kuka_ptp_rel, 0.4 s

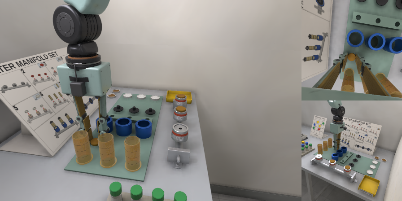R joints 12 51 98 0 32 77, 828 -173 34, 0 0 -100, -100 -1 0, 35. Torso joints 147. Camera 582 267 389, 13 -90 -43, -99 -15 2

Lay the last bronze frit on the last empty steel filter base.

PTP_REL {A1 0.19, A2 -1.58, A3 1.46, A4 0.00, A5 0.09, A6 -0.19}
GRIP(31.1)
